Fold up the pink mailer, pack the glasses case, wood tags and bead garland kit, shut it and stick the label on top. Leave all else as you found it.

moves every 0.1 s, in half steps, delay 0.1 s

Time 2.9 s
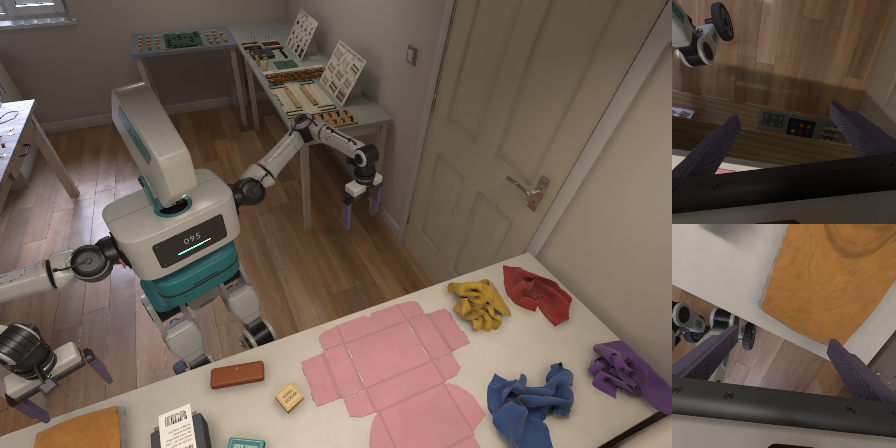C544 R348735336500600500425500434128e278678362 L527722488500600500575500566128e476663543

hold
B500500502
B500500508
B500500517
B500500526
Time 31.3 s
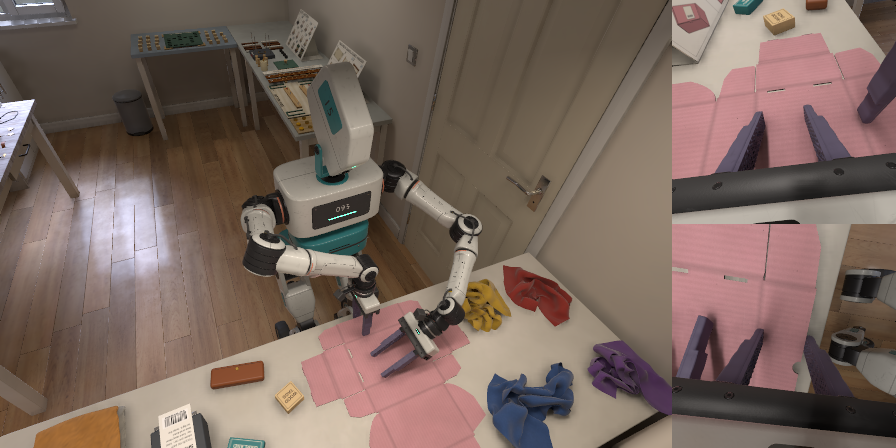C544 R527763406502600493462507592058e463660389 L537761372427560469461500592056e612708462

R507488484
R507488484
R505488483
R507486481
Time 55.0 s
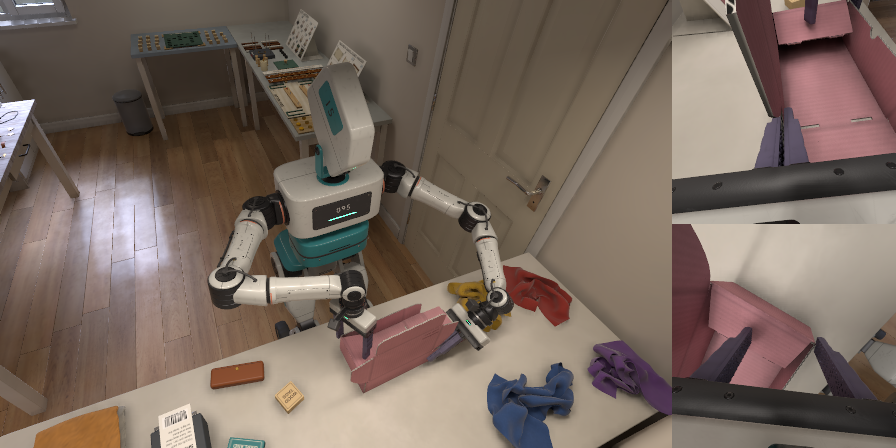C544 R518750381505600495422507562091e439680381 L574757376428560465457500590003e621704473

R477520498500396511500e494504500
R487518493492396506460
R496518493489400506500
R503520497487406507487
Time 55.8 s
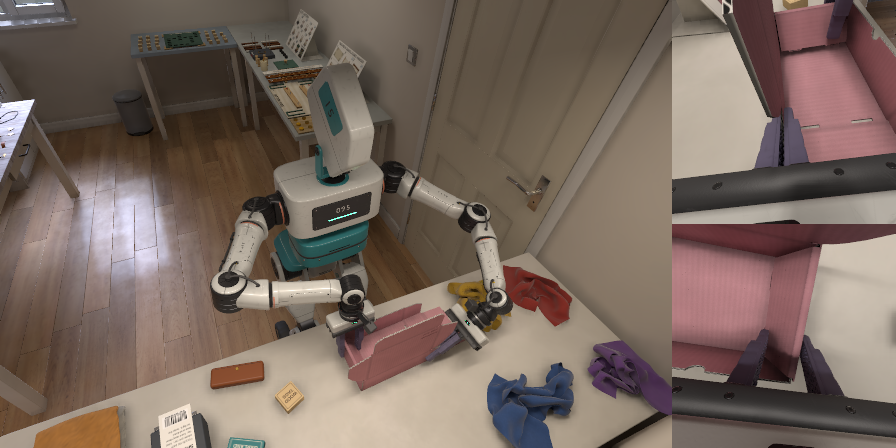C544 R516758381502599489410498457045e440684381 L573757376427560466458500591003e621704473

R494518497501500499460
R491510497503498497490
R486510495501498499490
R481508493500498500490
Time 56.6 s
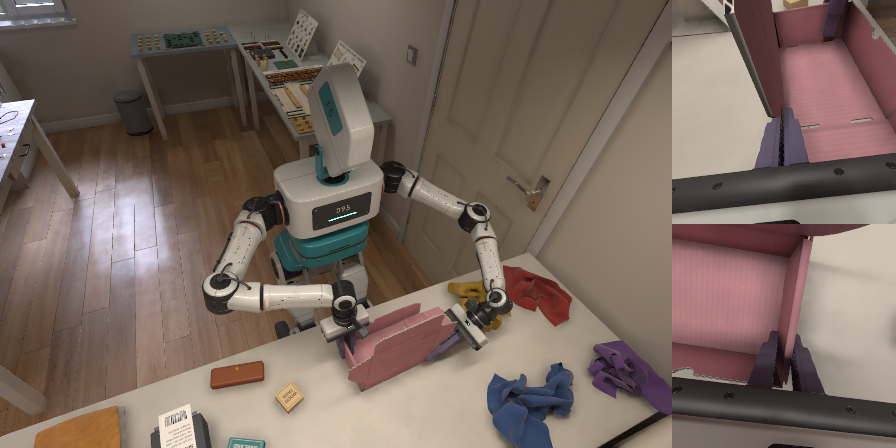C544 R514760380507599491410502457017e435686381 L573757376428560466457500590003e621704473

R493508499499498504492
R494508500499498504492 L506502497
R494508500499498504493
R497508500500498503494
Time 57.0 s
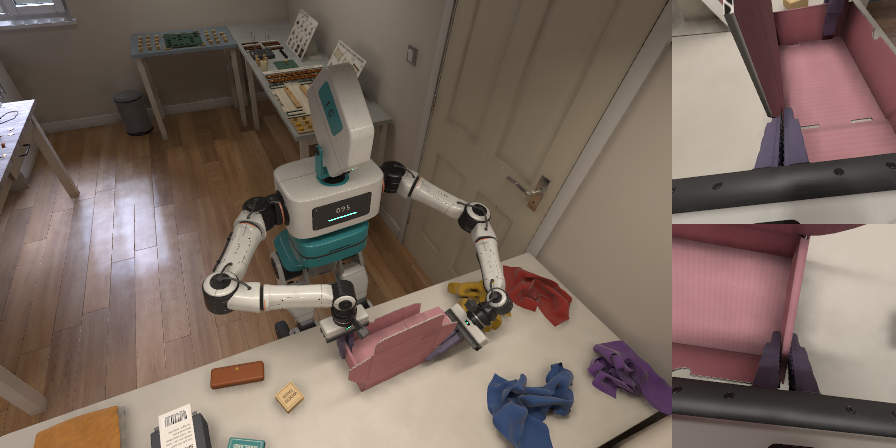C544 R513760379506599491410501457011e435686381 L573757376428560466457500590003e621704473

R499508501500500503495
R499508501500500503495
hold
R499510501
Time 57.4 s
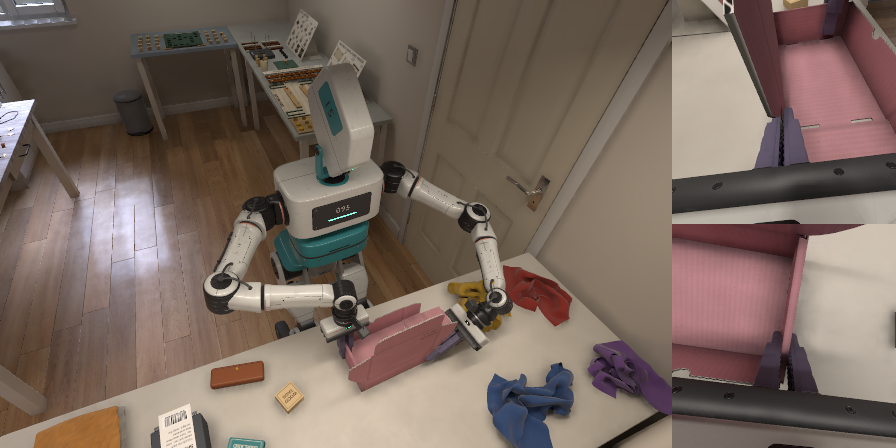C544 R513760379504599490410500457009e435686381 L573757376428560466457500590003e621704473

R499516501501498499500
R499526501
R499532501
R499534501
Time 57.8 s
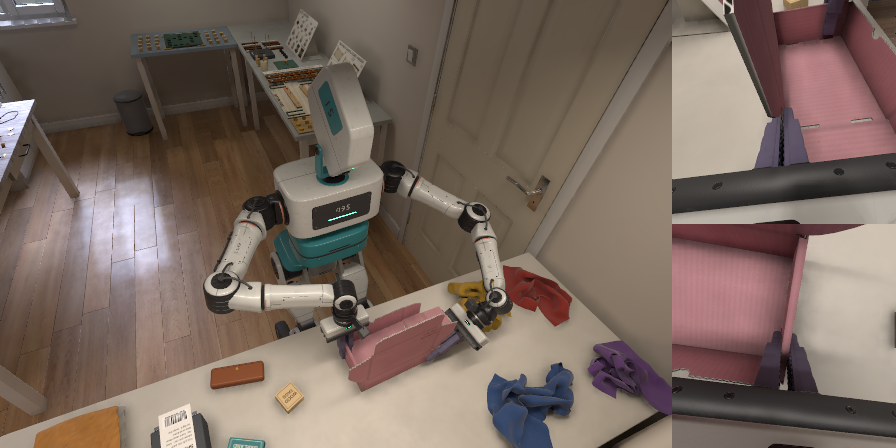C544 R513760379505599490410500457009e435686381 L573757376428560466457500590003e620704473

R499534501
R499534501
R497534503
R497534503504498501505
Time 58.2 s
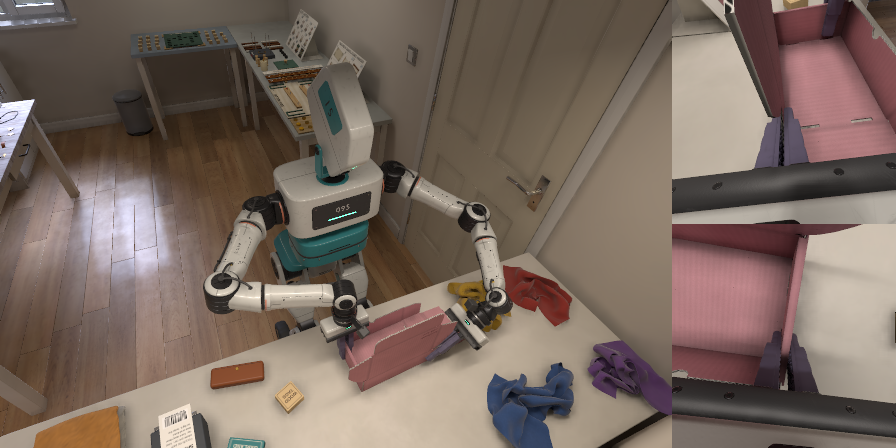C544 R513761379505599489410500457009e435686381 L573757376428560466457500590003e621704473

R497534503
R497534503
hold
hold
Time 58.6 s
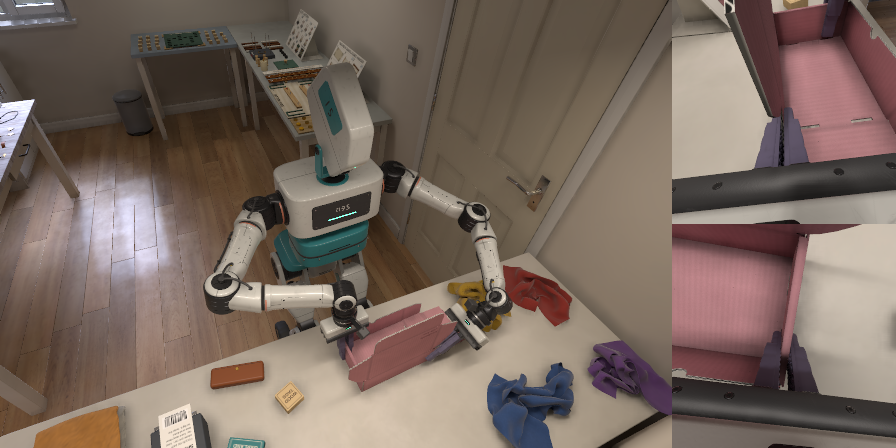C544 R513762379505599490410500457009e435687381 L573757376428560466457500590003e621704473

hold
R499520501
hold
hold
hold
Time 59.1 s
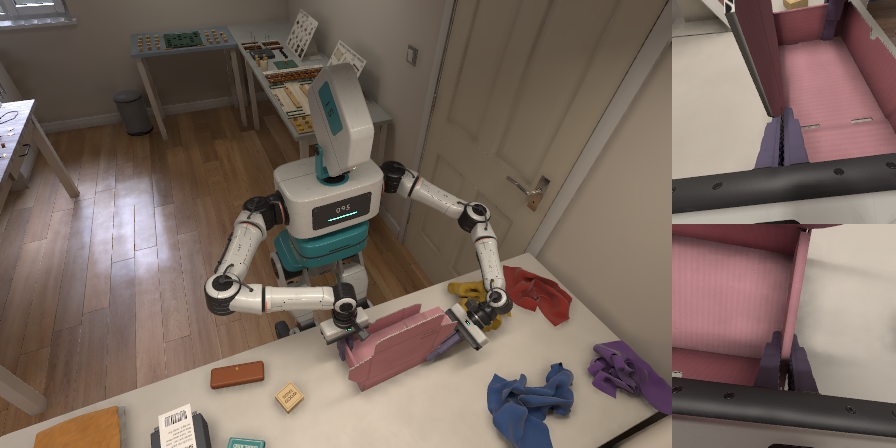C544 R513763379505599490410500457009e436687381 L573757376428560466457500590003e621704473

R499516501501498501490 L504502496499500499523
hold
hold
hold
hold
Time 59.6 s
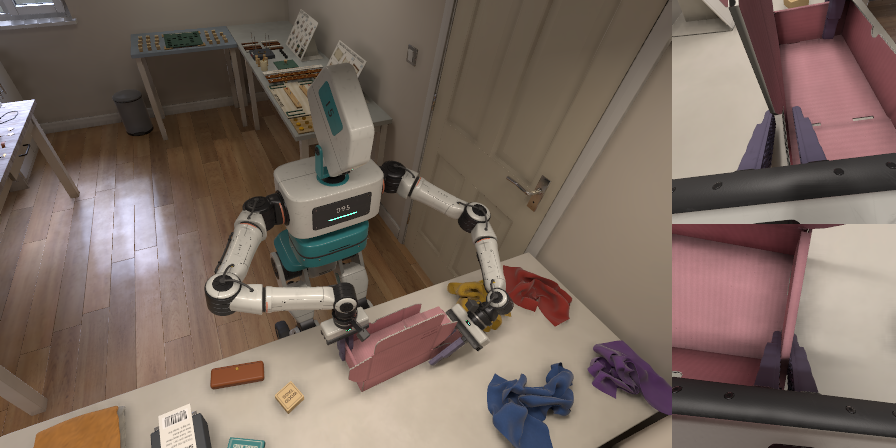C544 R513763379505599490410500457009e436687381 L574758376428560465457501590026e621704473

hold
L506500503501500499500
L514498511504500498500
L524500518
L536504523501500499500
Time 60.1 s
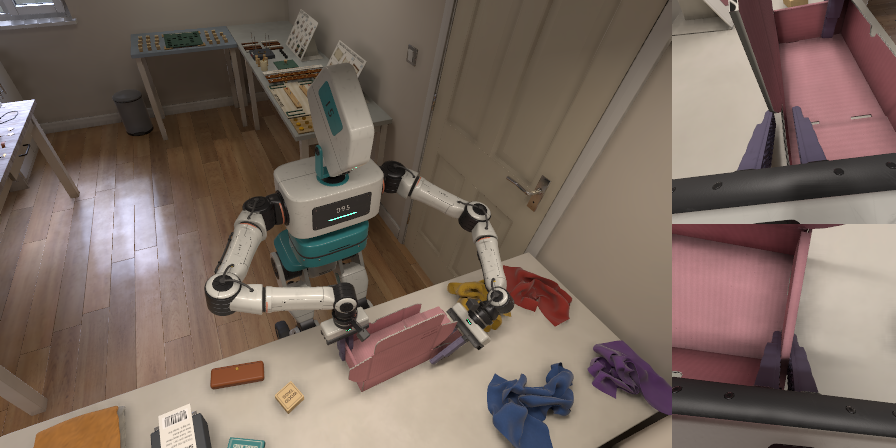C544 R513763379505599490410500457009e436687381 L576757377428561466457500590026e622703475

L538506536501494499500
L525502557500484500500
L499500565500474500500e538480602
L462498552501466499500
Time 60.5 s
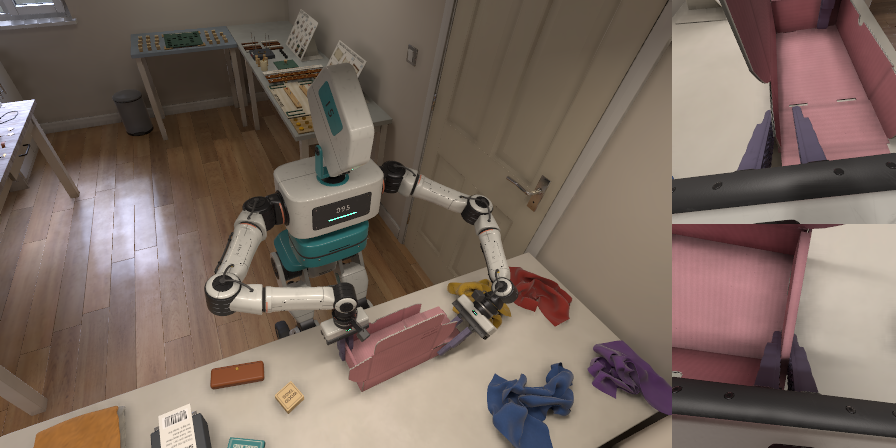C544 R513763379505599490410500456009e436687381 L582757385431562462452500588026e626703485

L434496526501464501500
L424496499501466501500
L419496481501472501500
L424494466500480503500e493456446
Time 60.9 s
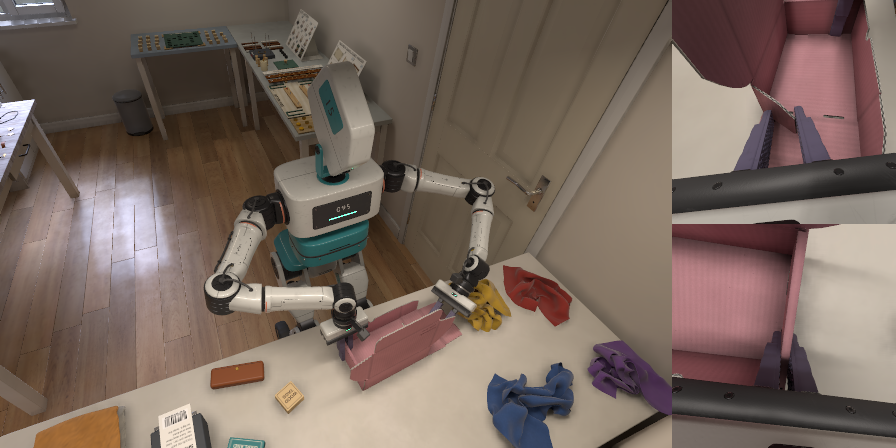C544 R513763379505599490411500455009e435687381 L574757391446562444428501570032e630696499

L434496459500488503500e484454430
L440496456500492503500
L480500448
L495500451
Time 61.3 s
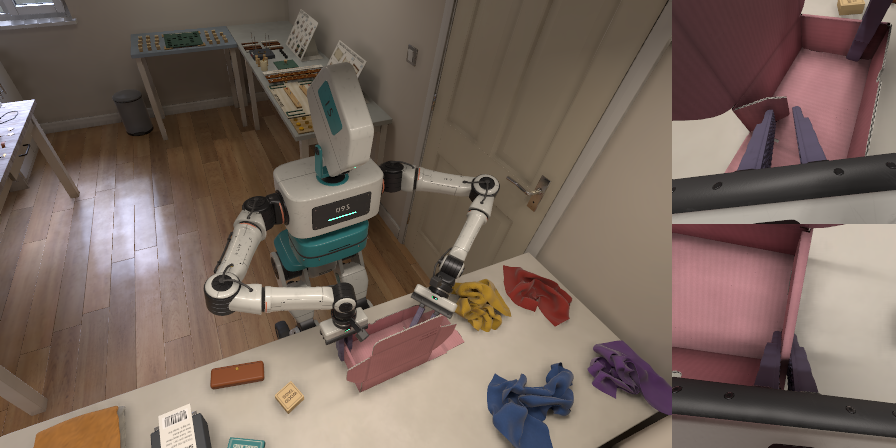C544 R513763379504599490409499458009e435687381 L562756383455562435418500557026e628686487

L502502466
L503500489
L501500525
L501502554e514486541
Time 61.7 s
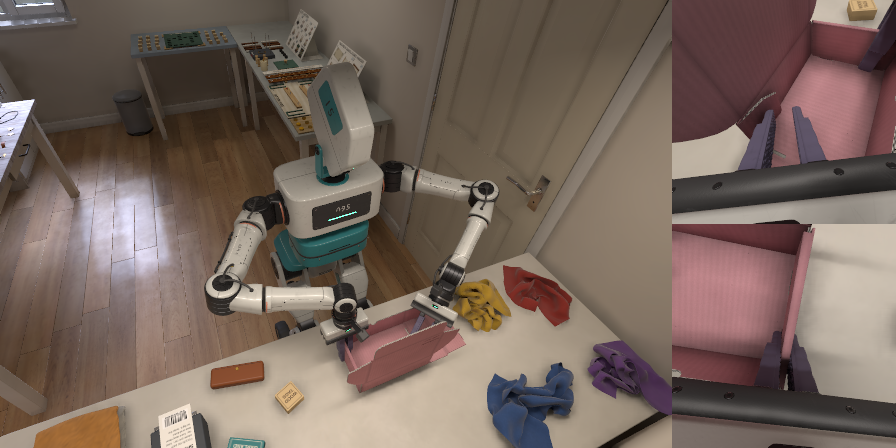C544 R513763379504599490409499458009e436687381 L562756377455562436418499557025e626687481

L513504553500508500500
L522504538500516500500
L526506528500518500500
L528506529500520500500e510548545
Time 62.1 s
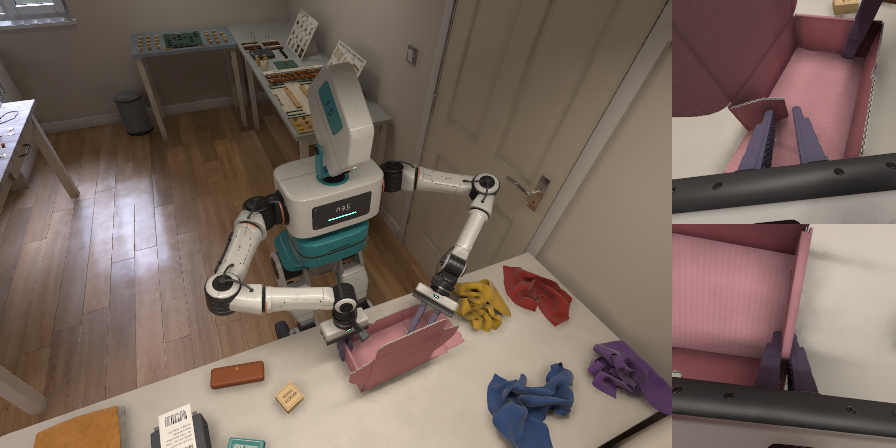C544 R513763379504599490410500457009e436687381 L565756388451562439422500563026e630690493

L532504530500522500487e507546542
L543506541503530500500
L554506554501540499474
L554504565499544501500
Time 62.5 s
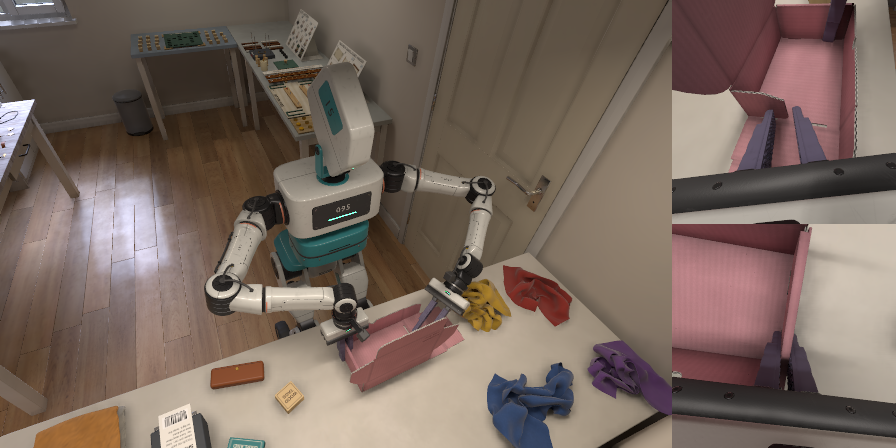C544 R513763379505599490410500456009e436687381 L573757396440562450436499577007e631698501

L550504575499540501500
L535504583500528500500
L512504586
L479506577
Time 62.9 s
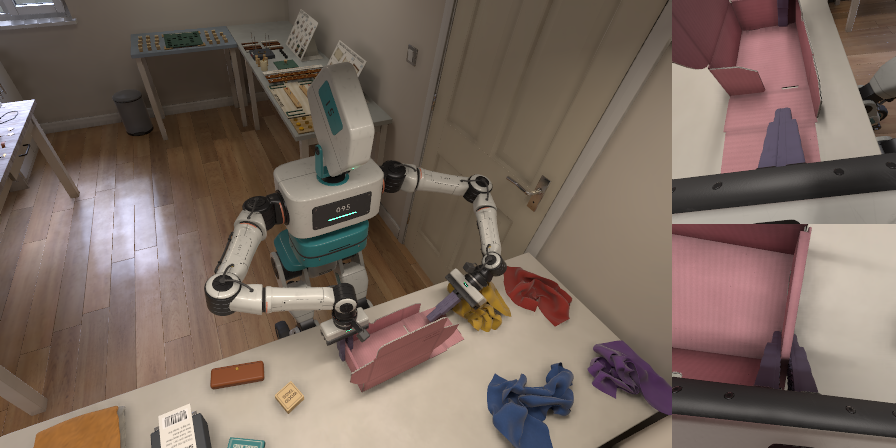C544 R513763379504599490410500456009e436687381 L582757411429561465456500590000e631699507

L452508559500502500500
L435508521494502497500
L437508485489502495500
L472504460
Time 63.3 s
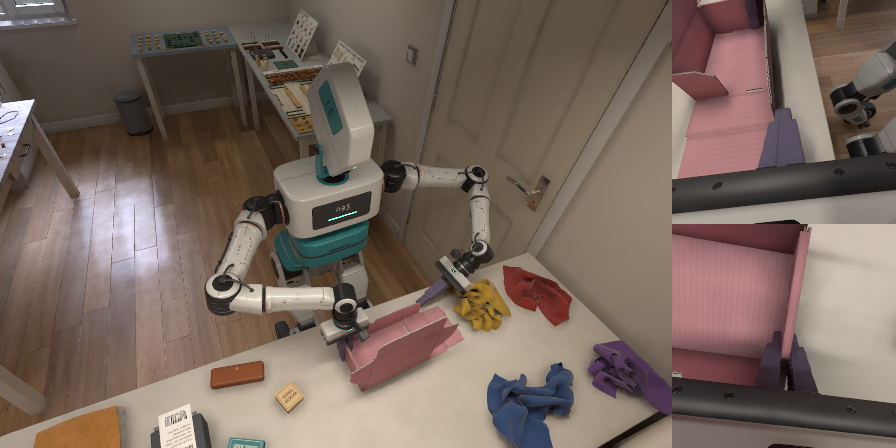C544 R513763379504599490410500456009e436687381 L571759422430561464457504590000e631698517

L511500445499504499500e503500448
L514496430499506499500e500504431
L497496422499506499500e495508421
L469498431500504500500
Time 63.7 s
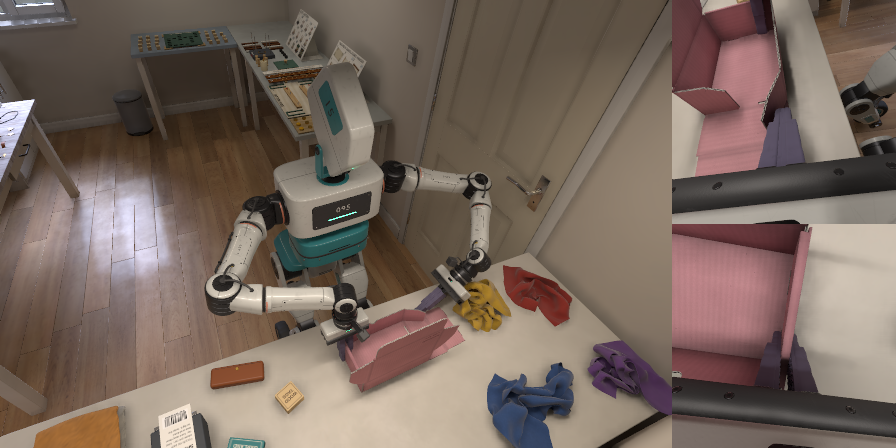C544 R513763379504599490410500457009e436687381 L571758412429561465460507591000e631699507

L448498448501504499500
L434500473499506499500
L429502496
L437504517500502500500
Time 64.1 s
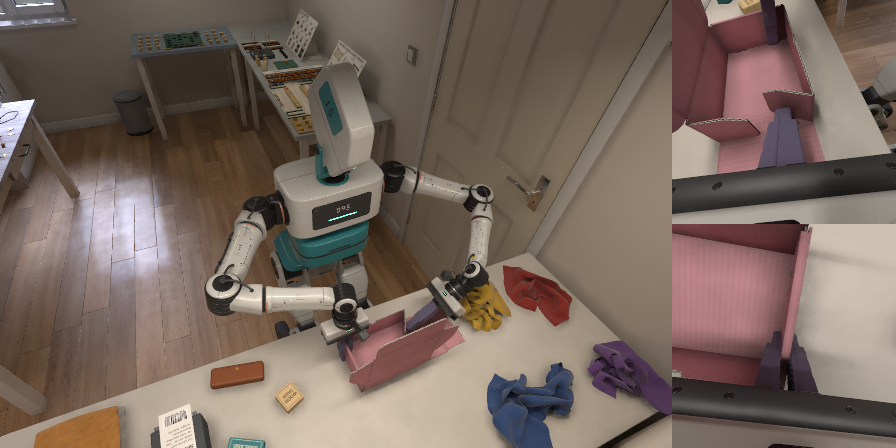C544 R513763379504599490410500457009e436687381 L561758401428562468465507593000e629701493

L451504531
L474504525
L485504513
hold
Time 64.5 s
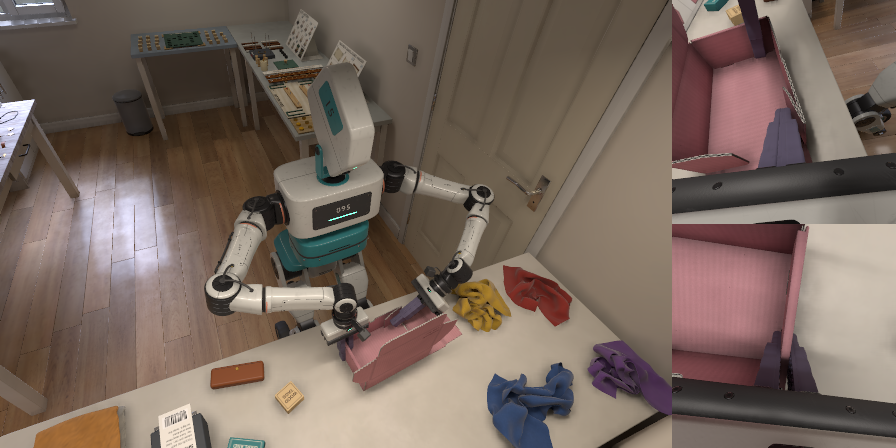C544 R513763379505599490411500454009e436687381 L551758405428562468465507593000e629700493

hold
R499516501501506499500 L493502504
hold
hold
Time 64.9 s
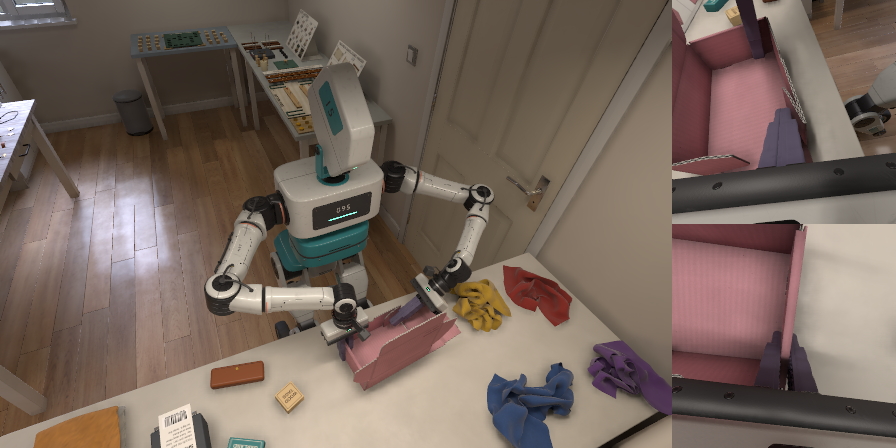C544 R513763379505599491411500454009e435687381 L551758405428562468465507593000e629700494

L521500481
L549498463
L573498476500496500500
L581500502504490501500
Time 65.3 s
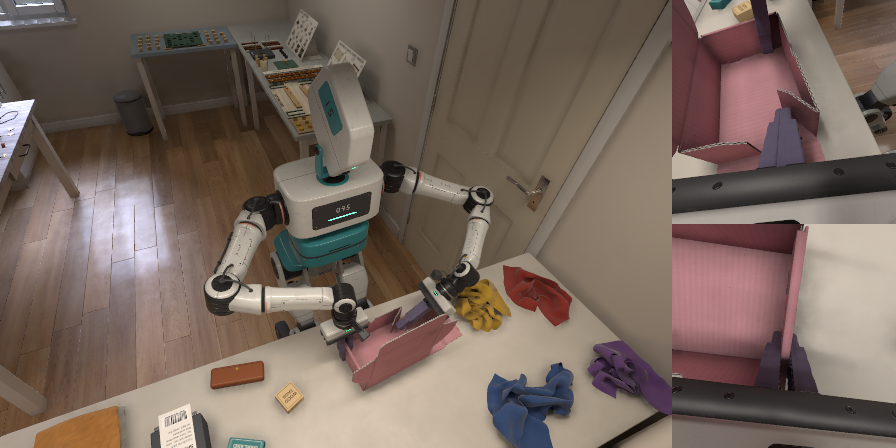C544 R513763379505599491411500455009e435687381 L557758401428562469465507593000e628701492

L578494516521476509500e509482537
L570486520540460516500
L566482521551452519500
L566484524553448520500
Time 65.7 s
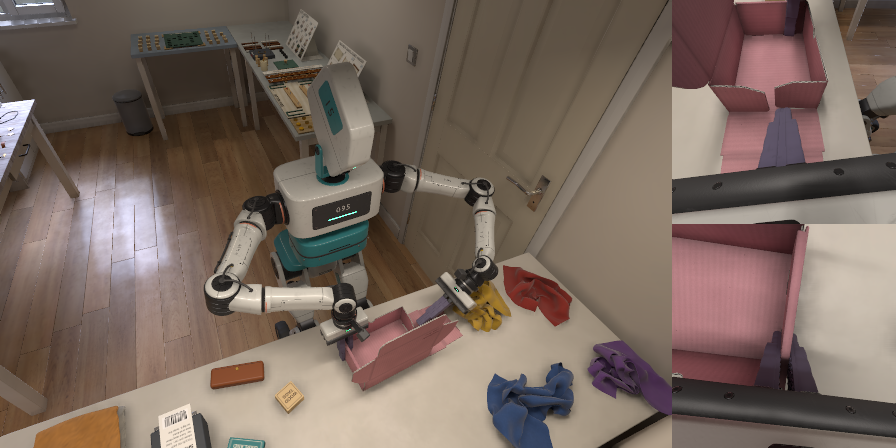C544 R513763379505599490410500455009e435687381 L574756405430563466446485583000e630698499

L567484522553446520500
R499514501 L567484522553448520500
R499508501 L567482522551446521500
R499504501 L567484522551446521500
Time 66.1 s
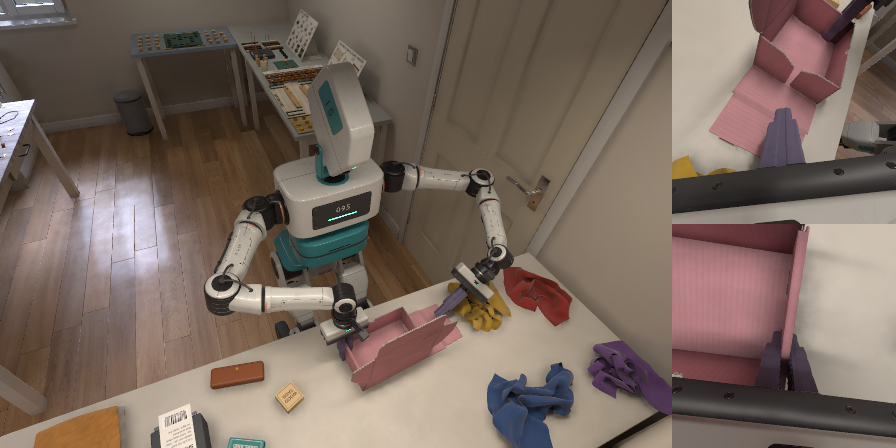C544 R513763379505599491410501456009e435687381 L590751410435567464424445536000e631693509

R499500501503502494500 L566484524550446523500
R500496500505500489500 L564486522549446521500
R499492499508500483500 L551506519539456517500
R499488499509500481500 L537526513526470511500
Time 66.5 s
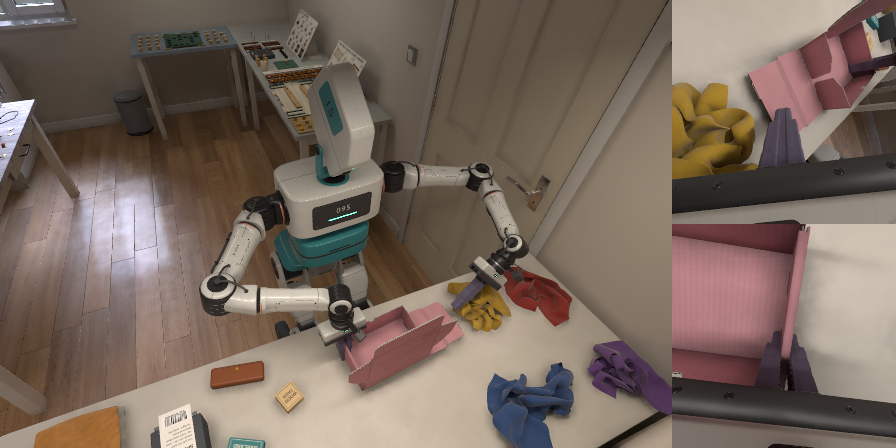C544 R513763380510599493410506456009e432688381 L602749415438569463429431489000e631691513

R500490500508500483500 L519524507514486505500
R501492501507500487500 L501510501504496501500
R501496499503500491500 L471504487
R501498499 L450500477e501492484
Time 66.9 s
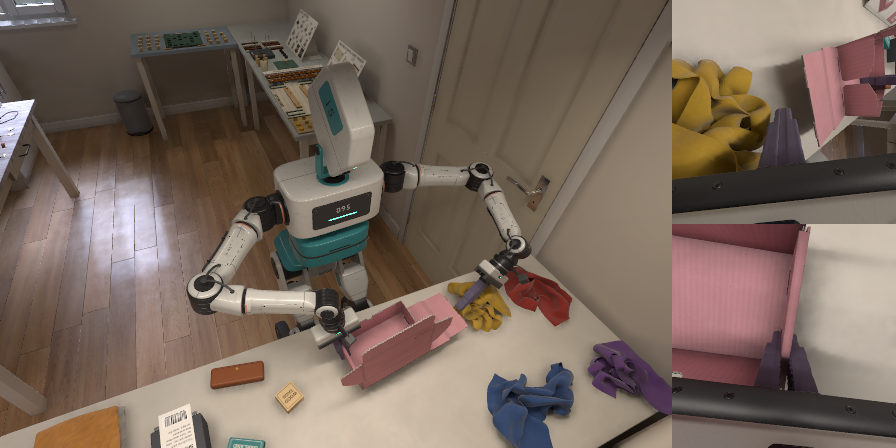C544 R513761379521598499412519457009e424689383 L605752416439570463433429476000e631691513

L457484481
R500502500499500501500 L479468493500500500514
R500506500496500510500 L482466496499500501500
R500508500492500517500 L474472495497500503528
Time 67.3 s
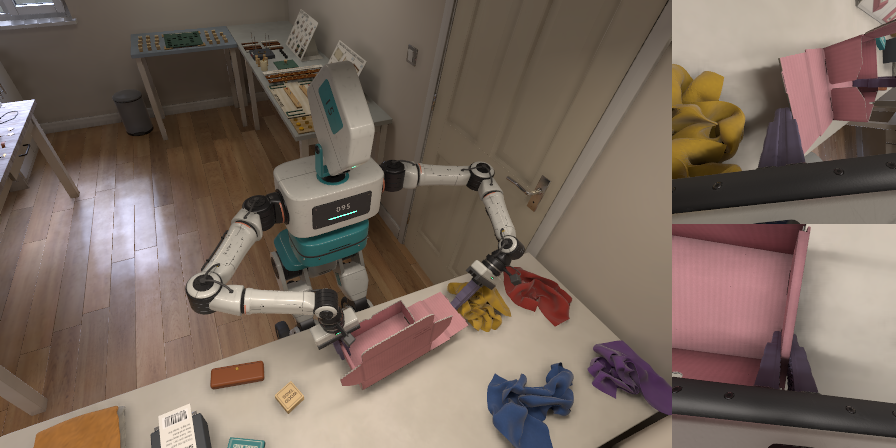C544 R513761379520598498412518457009e424689383 L597748413439570463433429476000e631689511

R503510500491500519500 L469484495499500504500
R503510500491502519500 L462492497497502506521
R500506500493502513500 L450506494496502507500
R500504500496502507500 L442520492496502507512
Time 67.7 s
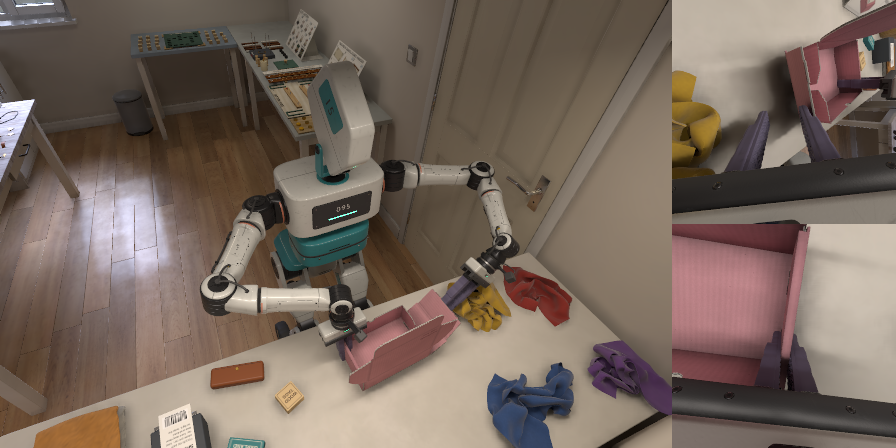C544 R513763379506599491410502456009e434687381 L589746411436567462436426478044e631689511

L435530490
L436534492500500500509
L450534494504498493500
Re499502501 L467530497508498486506e499482472
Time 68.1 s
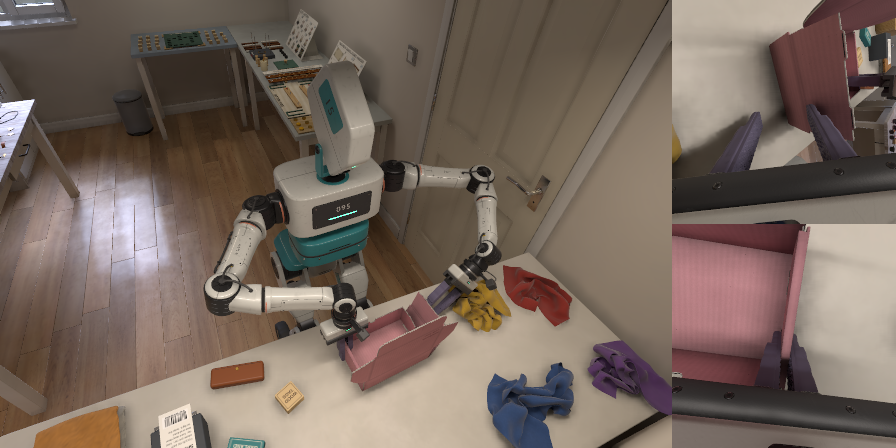C544 R513763379505599490410500456009e435687381 L577752410436566462437426478065e631691509

L482514496509498481500
L493494496508498480490
L497462497507498484500
L494436497507500487486
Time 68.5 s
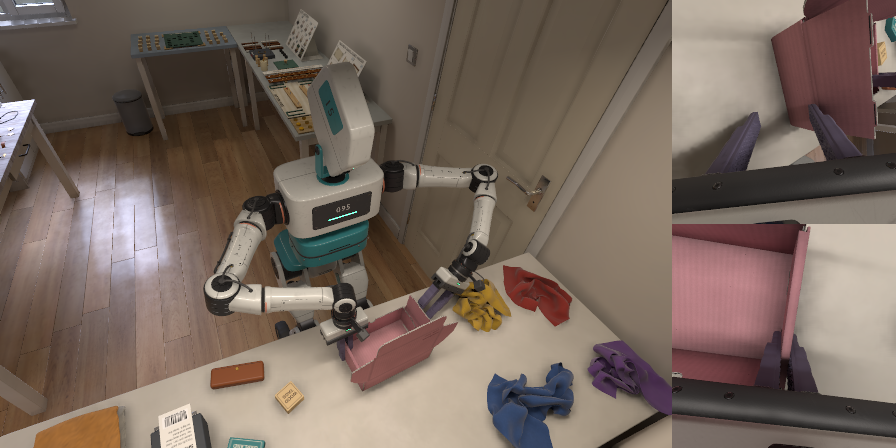C544 R513763379505599491410501456009e435687381 L573753409446576465428436473070e631686503

L490430496505500489500
L484442493503500491484
L473468488504500493500
L463492481504498493500
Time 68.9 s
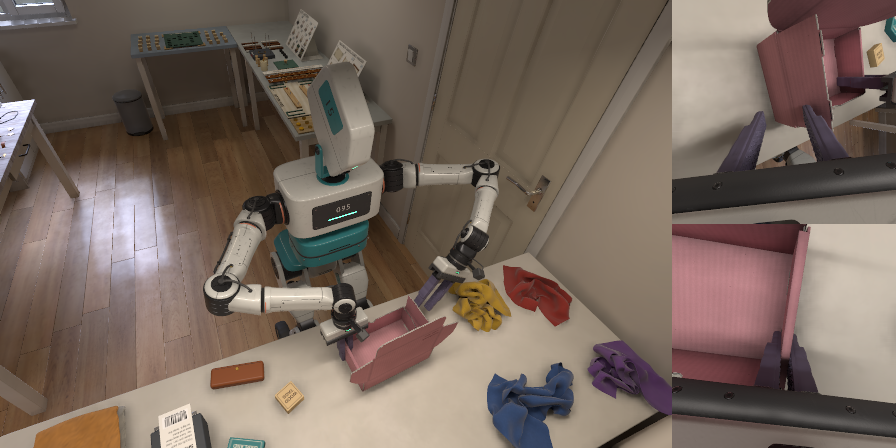C544 R513763379506599491410501456009e435687381 L571739408452582467423443470054e630679501

L454510478504498490500
R499502501500500503500 L451524479505498489497e479474438
L463536484508498486500e473470436
L480540492511498477500e470470438
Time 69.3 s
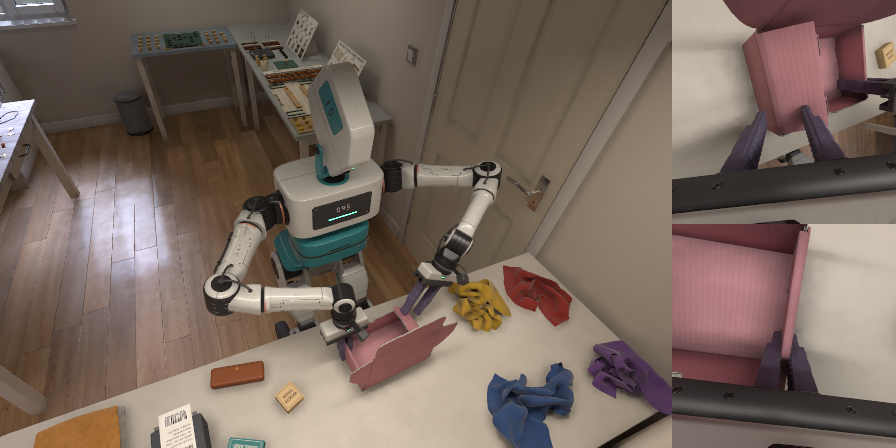C544 R513763379505599491410500456009e435687381 L561743404460587471419451467050e627674489

L490540496516498466500e456460425
L494538500522496457496
R500502500 L497530500522494454500
L500524500519494457500
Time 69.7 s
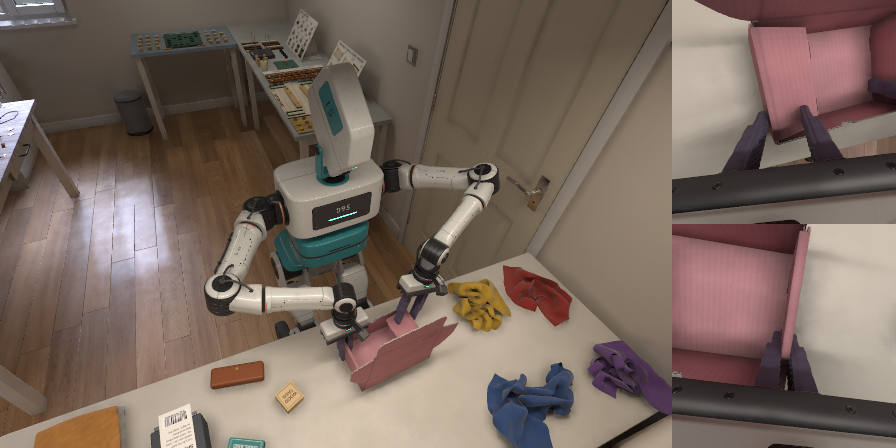C544 R513763379505599490410500456009e435687381 L559750403485597482411479460047e617665473

L503526500515496467500
L506530503511498480500
L506534503507500490500
L506534503501500496497
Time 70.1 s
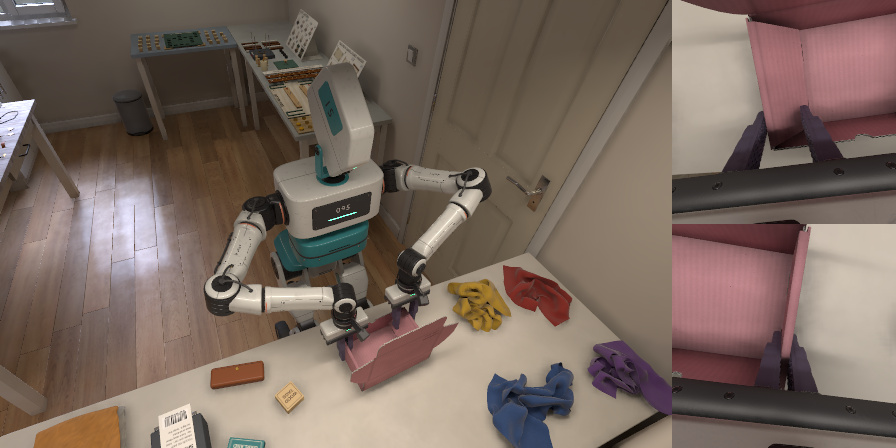C544 R513763379505599490410500456009e435687381 L559755403506599491410502457047e604660460

L503532503
L503526503
L506516503500500503460
L511506505499500504460
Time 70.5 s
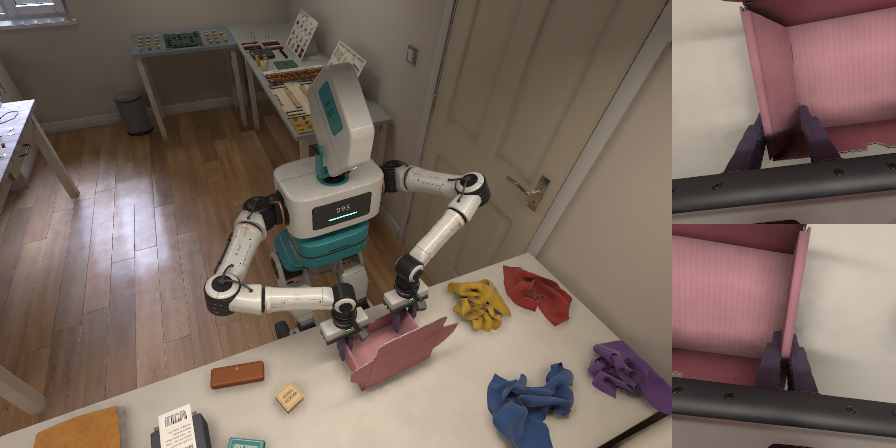C544 R513763379505599490410500456009e435687381 L560761404508599492410503456036e603663457

L510502507499502504490
L513502507500502500490
L510502507501502499490
L506502503501500499479
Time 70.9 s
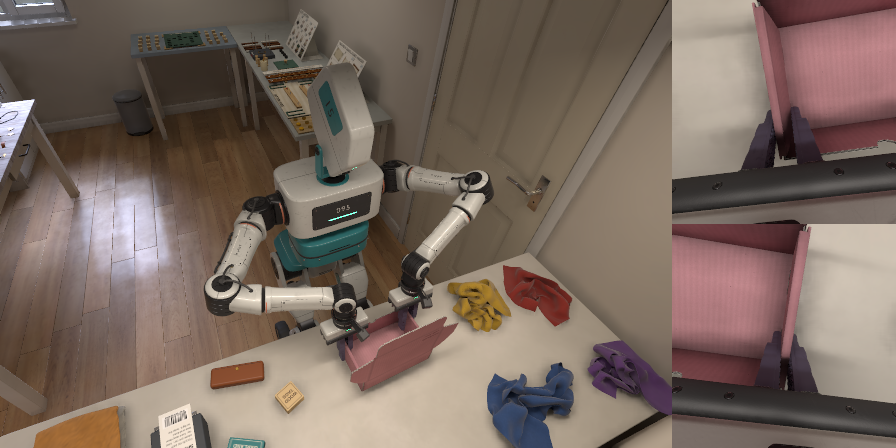C544 R513763380505599491410500456009e435687381 L562761405504599490410499457020e607663461

hold
hold
hold
hold
L499512499
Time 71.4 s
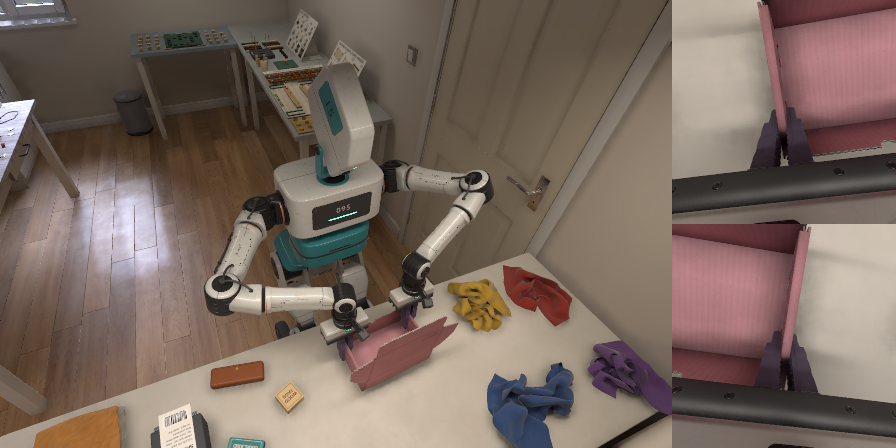C544 R513763379505599491410500456009e435687381 L563761405505599490410500456009e608663461

L499520499
L499524499
L500528500
L500530500
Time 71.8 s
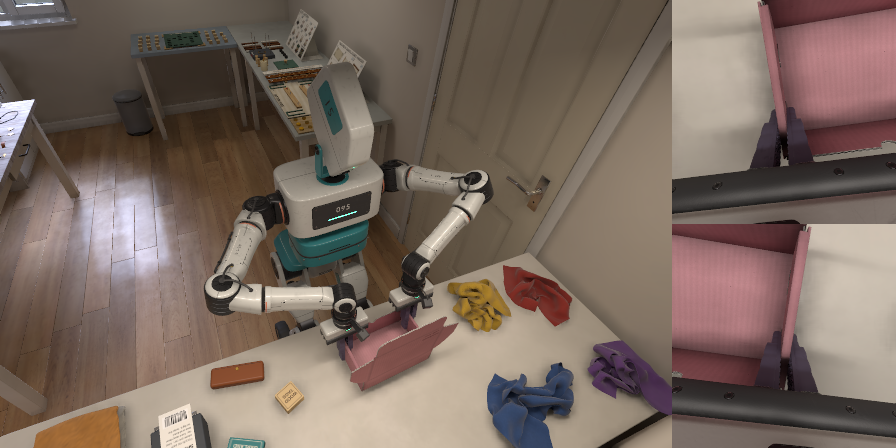C544 R513763380505599491410500456009e435687381 L563761405505599490410500457009e607664461

hold
L500530500
L500530500501502501505
L500532500
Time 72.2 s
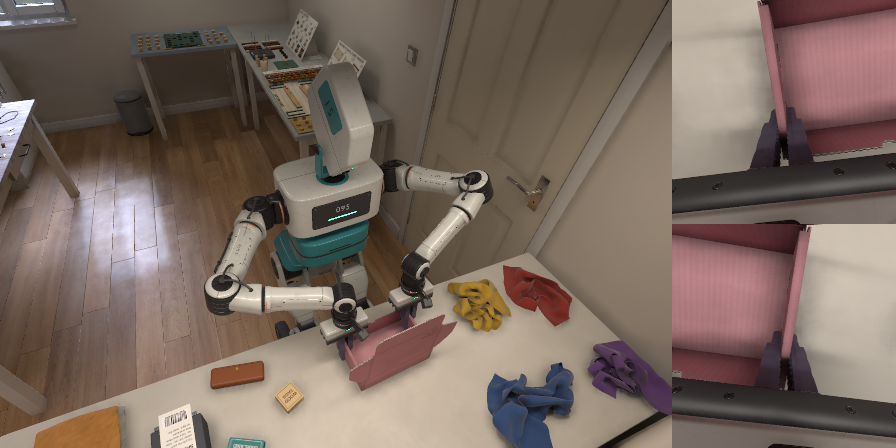C544 R513763380505599491410500456009e435687381 L563761405505599490410500457009e607664461

hold
hold
hold
L499520501501500501500
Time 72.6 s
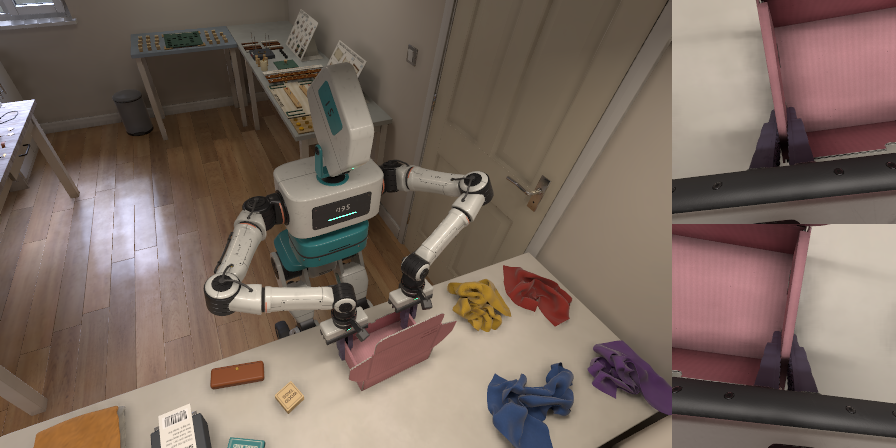C544 R513763380505599491410500456009e435687381 L563763405505599490410500457010e607664461

L499518501
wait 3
R501502499500500500517 L499510501
R501496499 L499502501501500501517
R501462499e496476502 L499500501
R500422497500502500520e496454504 L499496501
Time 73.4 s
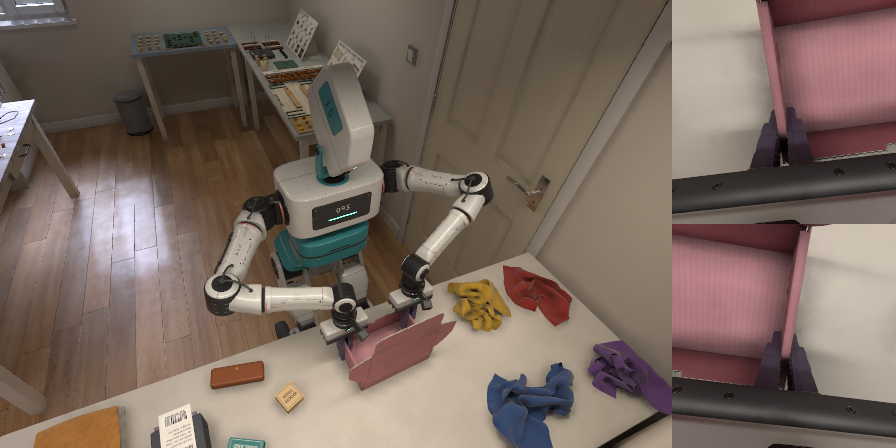C544 R513763380505599491410500456009e435687381 L563763405505599490410500457009e608664461

R494388497501508496500 L503472503e499482507
R470392496504518496512 L501434499500502500511e499464518
R435432487506542497500 L508400497493510502500e514456544
R402478481504566498509 L518392501485520505504e533464570
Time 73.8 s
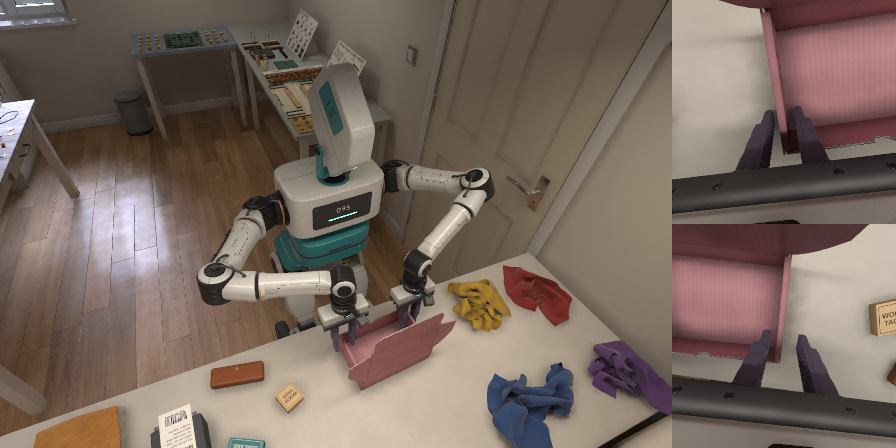C544 R509741378505599491406501466038e428676384 L563753405503599489409499458028e609658466

R386500477504576498500 L537410502472536509500
R385504476506578497510 L552438503462552514505
R388502476507578498500 L558456503457560517500
R386500477506578500509 L557466504457560517505
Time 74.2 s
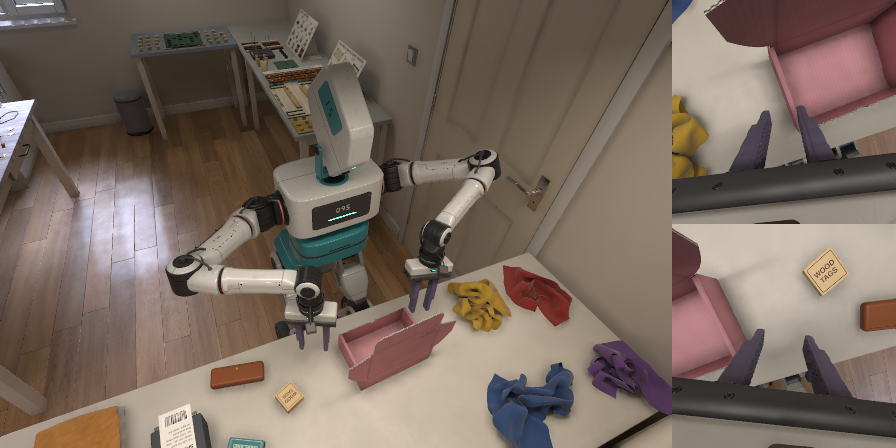C544 R487740374503600492401504515057e411678389 L571736405492595471402487484037e620659484

R388502479506576500500 L554468502455560515500
R391502479506574500510 L551468496455558515503e526590594
R393500476504572498500 L548468485455558515500e514586549
R393502476504572498509 L545470473456558514503e507570510
